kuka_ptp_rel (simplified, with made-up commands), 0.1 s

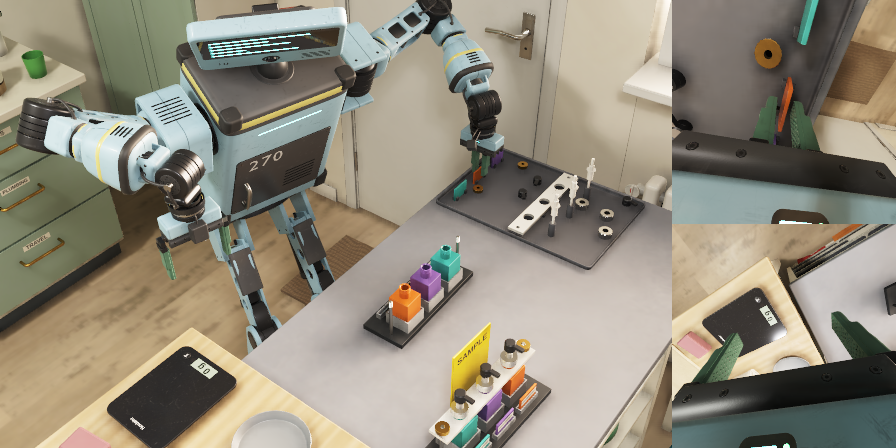R joints 9 125 25 116 123 -81 35, 403 -362 324, 0 0 -100, 0 100 0, 110. L joints 92 113 -102 122 -101 58 -63, 218 548 38, 0 0 -100, -96 -27 0, 18. Torso joints 427. Base. Camera 1574 -738 1362, -67 40 -63, 55 83 -6

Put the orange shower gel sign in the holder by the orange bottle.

L: PTP_REL {A1 0.01, A2 0.05, A3 0.10, A4 0.05, A5 0.08, A6 0.12, A7 -0.06}
L: GRIP(0.2)
